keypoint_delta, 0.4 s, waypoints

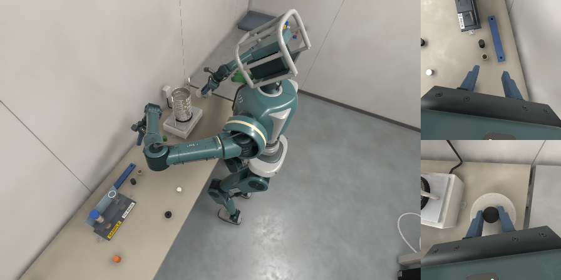R -2 995 1126, -58 82 4, 9 2 100, 33. L -302 923 619, -34 86 -39, -65 9 76, 50. Base. Camera 1085, 3 81 59, 100 -4 0

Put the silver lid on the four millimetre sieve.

R500500500503500533497499467 L381584437534499446570495495 B500500500
